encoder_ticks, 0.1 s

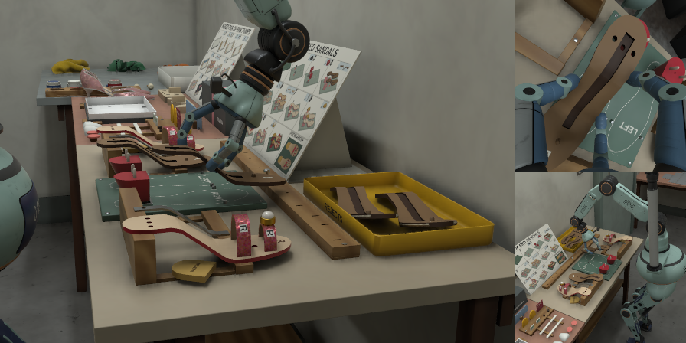R joints -10 43 95 2 70 -88, 362 79 89, -58 -4 -82, -11 99 3, 70, tips 0 -38 146, 39 23 147, -39 24 147. Torso joints 280. Base. Camera 130 -1028 377, 27 92 -27, 96 -28 1
1940,2532,3134,2073,2840,1043,70,0,-38,146,39,23,147,-39,24,147,280,0,0,2048

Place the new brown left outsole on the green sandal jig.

1939,2530,3137,2073,2838,1044,55,0,-32,145,36,19,146,-37,21,146,280,-1,3,2048
